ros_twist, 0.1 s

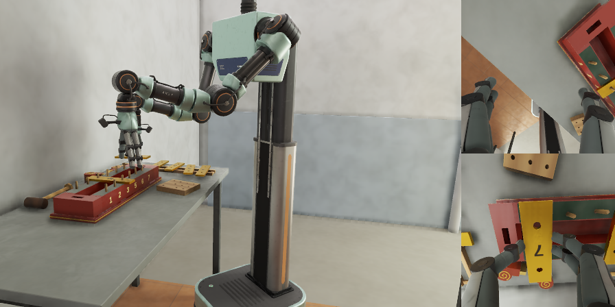R 449 -272 898, 2 2 -100, 70 72 2, 38, tips 0 -28 145, 12 27 146, -12 27 147. L 601 154 981, 0 0 -100, 0 -100 0, 126, tips 0 75 145, 12 -74 147, -12 -74 147. Base. Camera 911 1222 1222, -53 -82 -20, -84 54 2

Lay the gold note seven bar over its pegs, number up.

right_twist: {linear: {x: 0.015, y: 0.026, z: -0.046}, angular: {x: 0.00, y: 0.00, z: 0.00}}
right_gripper: {position: 0.023}
right_thumb: {thumb_x: 0.000, thumb_y: 0.000, thumb_z: 0.000}
right_index: {index_x: 0.000, index_y: 0.000, index_z: 0.000}
right_middle: {middle_x: 0.000, middle_y: 0.000, middle_z: 0.000}
left_twist: {linear: {x: 0.000, y: 0.000, z: 0.000}, angular: {x: 0.00, y: 0.00, z: 0.00}}
left_gripper: {position: 0.126}
left_thumb: {thumb_x: 0.000, thumb_y: 0.000, thumb_z: 0.000}
left_index: {index_x: 0.000, index_y: 0.000, index_z: 0.000}
left_middle: {middle_x: 0.000, middle_y: 0.000, middle_z: 0.000}
cmd_vel: {linear: {x: 0.000, y: 0.000}, angular: {z: 0.00}}
